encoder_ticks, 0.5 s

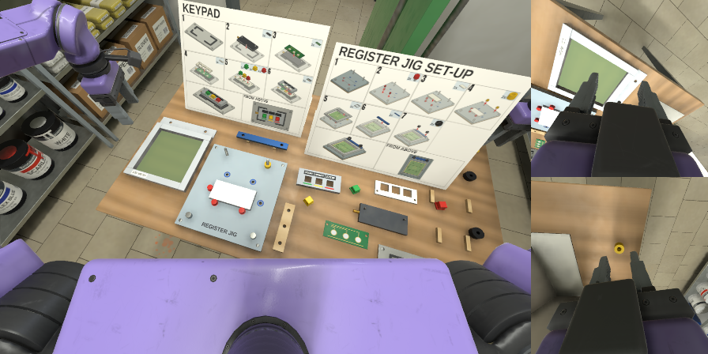R joints 126 66 26 54 -34 -90 6, 476 -665 944, 0 0 -100, -6 -100 0, 36. L joints 137 53 34 91 90 91 -91, 530 375 1013, 0 0 -100, 100 8 0, 68. Torso joints 753. Base. Head 0 64. Camera 112 0 1447, 44 0 -90, 0 -100 0
3484,2803,2347,2661,1660,1022,2119,36,3612,2653,2433,3085,3071,3078,1010,68,753,0,0,2048,2047,2777

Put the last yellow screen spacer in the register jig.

3480,2791,2318,2658,1680,1047,2254,36,3612,2653,2433,3085,3071,3078,1010,68,753,0,0,2048,2048,2776
